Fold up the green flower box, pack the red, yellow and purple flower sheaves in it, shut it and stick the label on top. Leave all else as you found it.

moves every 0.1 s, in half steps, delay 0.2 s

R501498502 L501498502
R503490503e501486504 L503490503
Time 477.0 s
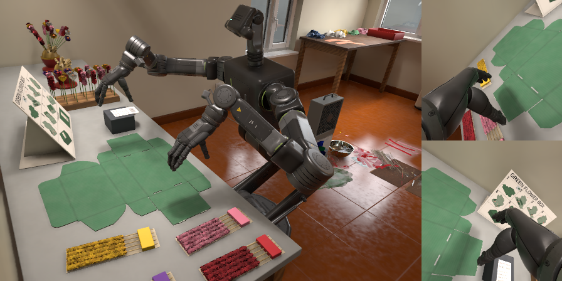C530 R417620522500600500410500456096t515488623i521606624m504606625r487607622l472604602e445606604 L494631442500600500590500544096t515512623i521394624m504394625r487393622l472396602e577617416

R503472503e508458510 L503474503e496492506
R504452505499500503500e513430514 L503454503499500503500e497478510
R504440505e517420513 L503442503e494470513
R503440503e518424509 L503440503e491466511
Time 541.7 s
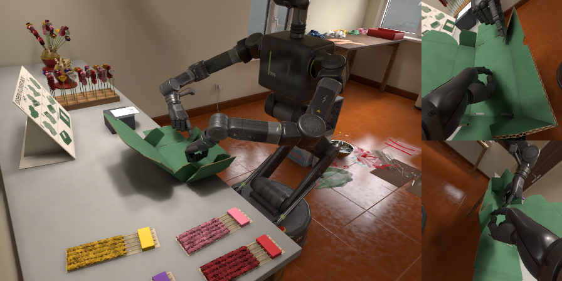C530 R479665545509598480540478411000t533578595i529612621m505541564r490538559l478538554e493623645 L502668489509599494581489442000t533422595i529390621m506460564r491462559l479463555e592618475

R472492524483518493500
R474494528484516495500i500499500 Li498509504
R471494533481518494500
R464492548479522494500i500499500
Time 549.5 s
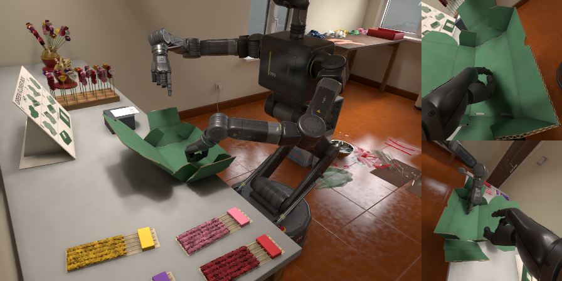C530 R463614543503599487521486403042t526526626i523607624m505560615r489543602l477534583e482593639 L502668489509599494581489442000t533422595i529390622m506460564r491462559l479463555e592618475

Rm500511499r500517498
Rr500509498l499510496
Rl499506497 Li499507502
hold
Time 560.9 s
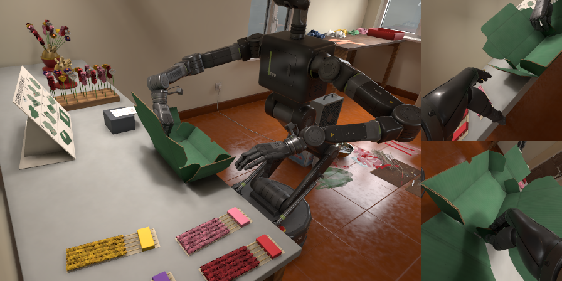C530 R461659526478598498555511417000t516540623i521552626m503550624r488549620l472549609e486606616 L547650457455589491587545519096t515512623i521394624m504393625r488393622l473399604e666603469

L476530536
L472520541
L471496544
Ri497470482m501494498 L472472543
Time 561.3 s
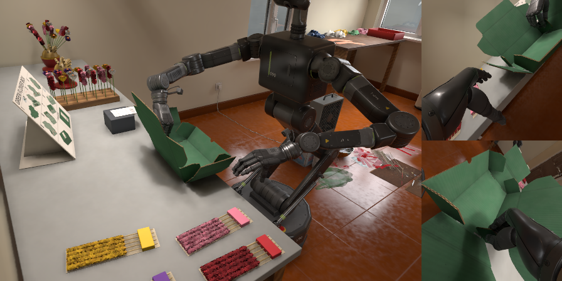C530 R461659526478598498555511417000t516540623i521552626m503550624r488549620l472549609e486606616 L544656463456589491587545519096t515512623i521394624m504393625r488393622l473399604e663612471

L472458543
L472458543
L469460546
L468464549
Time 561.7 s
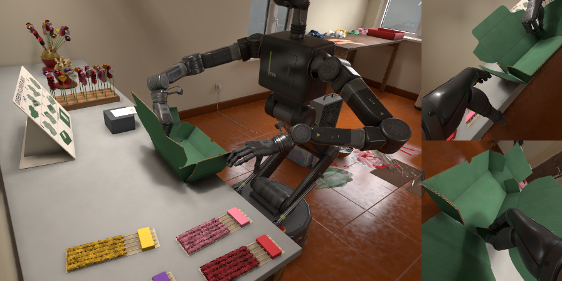C530 R461659526478598498555511417000t516540623i521552626m503550625r488549620l472549609e486606615 L539650471456589491587545519096t515512623i521394624m504393625r488393622l473399604e659617472

L465470552
L462478555e451536504
L454496562498502507500
L450510564496504514500
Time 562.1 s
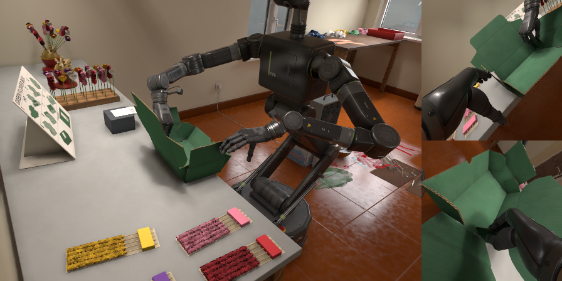C530 R461659526478598498555511417000t516540623i521552626m503550625r488549620l472549609e486606615 L532644480456589491587545519096t515512623i521394624m504393625r488393622l473399604e651624472

Rt501537478m502493497 L464514544498504511500
L484506520
hold
hold
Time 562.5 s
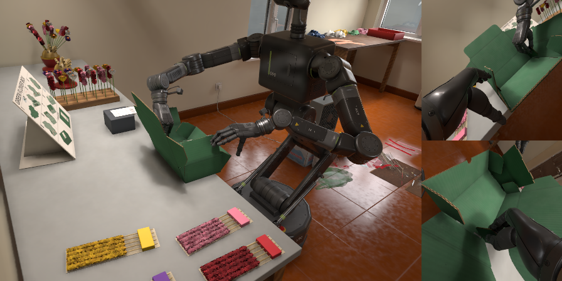C530 R461659526478598498555510417000t516540623i521552626m505550625r488549620l472549609e486606615 L525646489450586490584551516096t515512623i521395624m504393625r488393622l473399604e644633477

hold
R500514506504498501500 L484516510498502507500
R501516508506500504500 L474530517498504511500
R505522509506500506500 L476528517i501500500
R510526511506502506500 L486516509499500504500
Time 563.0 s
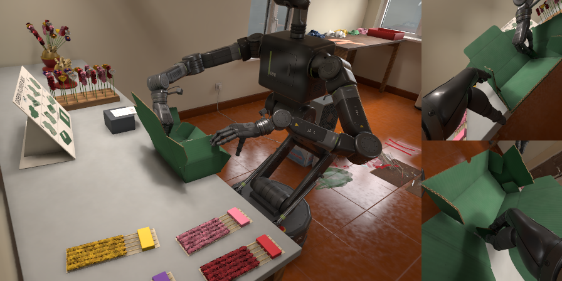C530 R461659526477597498555512417000t516540623i521552626m505550625r488549620l472549609e486606616 L524648490447584490583554516096t515512623i521394624m504393625r488393622l473399604e644636480

R513530513508500506500 L486524509496490512500
R510530511508500506500 L480540517497482522500
R507526508507500502500r499500500 L484538516506480519500i501501500
L490518508518482511500
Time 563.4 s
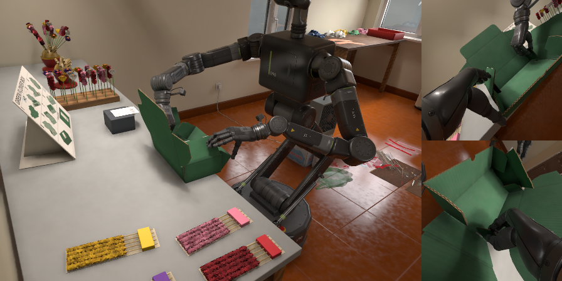C530 R462660527472596501553517417000t515539623i521551625m505550625r488549620l472549609e486606617 L521652492441580487578561517096t514513623i521394624m504393625r488393622l473399604e644645489

L494506500525486506500
L494506500527486506500i501504501
L496506499527488506500i501506502
L495504498528488503500i500508503
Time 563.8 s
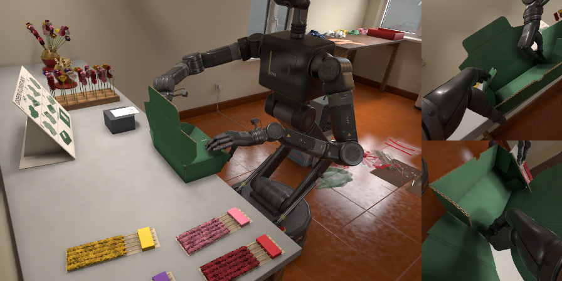C530 R463661528471596502553518417000t515539623i521551625m505550624r487549620l472549609e486606617 L519655494435575490570564532096t515512623i522393623m504393625r488393622l473399604e643652500

L495508498525490492500i499510503
L496510495518494479500i498509502m500501500r500501500
L497510497511498477500i498509502
L501510496508502480500t500499500i497510502m500502500r500501500l499498499
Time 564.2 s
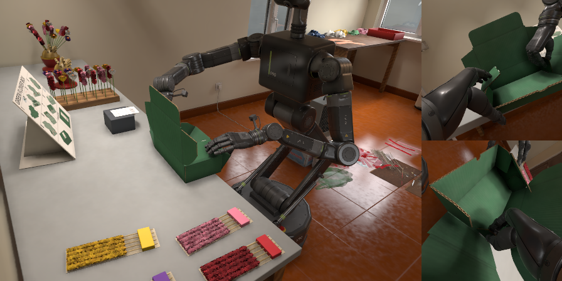C530 R463661528471596502553518417000t515539623i521551625m505550624r487549620l473549609e486606617 L518655494435576498567558547096t515512623i523396625m504393625r488393622l473399604e640654502

L501512496506502485500i497510503m499502501
L498512494504502488500t500498501i497509503r500502500
L498512494i497505502m499504501l500499500
L496512495505500490500t500498501i497506502m500505501r500502500l500501500
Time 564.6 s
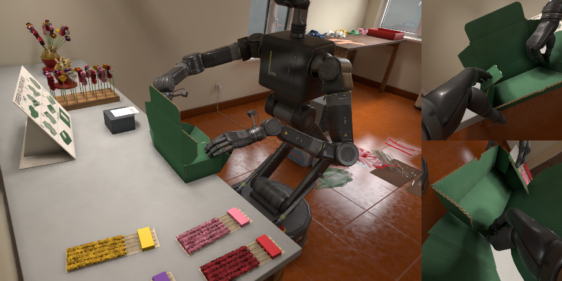C530 R463661528471596502553518417000t515539623i521551625m505550624r487549620l473549609e486606617 L518655494442582502572550548096t515511623i523397625m504393625r488394622l472398603e639652497

L496512495i497505501m500505500
L496512493505500490500t500498501i497504501r500502500l500499500e492492482
L496512493503500490500t500495501i498501500m500502500l500500501
L497512492503500490500t500488502i498504501m500503501r499502500l500501501
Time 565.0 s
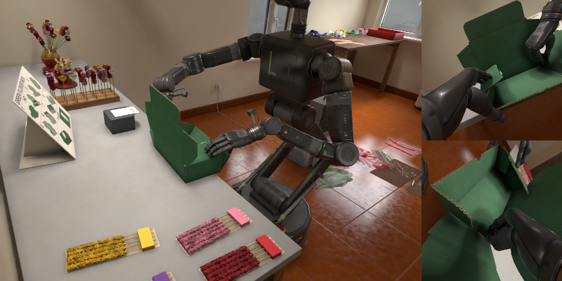C530 R463661528471596502553518417000t515539623i521551625m505550624r487549620l473549609e486606617 L518655494444582503573548548096t515509624i522398626m504395625r488397622l472398603e638651496

L496512495503500490500t500487502m499503501r499504500l501504502
L496508495503500490500t500493502i499503501m499503501
L496506495504500492500t500497501r500503500l500502501
L496506495504500492500t500498501i500502501
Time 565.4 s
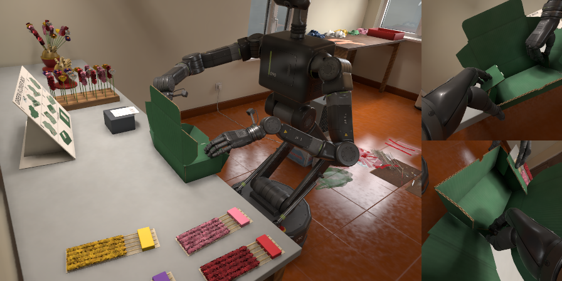C530 R463661528471596502553518417000t515539623i521551625m505550624r487549620l473549609e486606617 L518655494446584504575546548088t515500625i521400626m505396625r488399621l472400605e637650494

L496506495t500497500m499503501
L496506495504500492500t500496500i500503501
L496506495t500495500m499503501
L496506495504500494500t500495500i500504501m499504501r500502500
